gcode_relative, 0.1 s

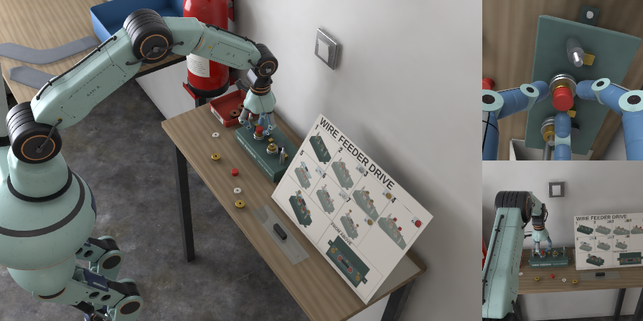R 597 -46 94, 0 -1 -100, 97 -24 0, 34, tips 0 -24 146, 21 12 146, -22 13 146. Base. Camera -75 -1178 1361, 32 60 -73, 88 -47 1

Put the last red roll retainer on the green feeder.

G91 G1 X0.3 Y0.1 Z1.6 A0.0 B0.0 C0.0 S36.5
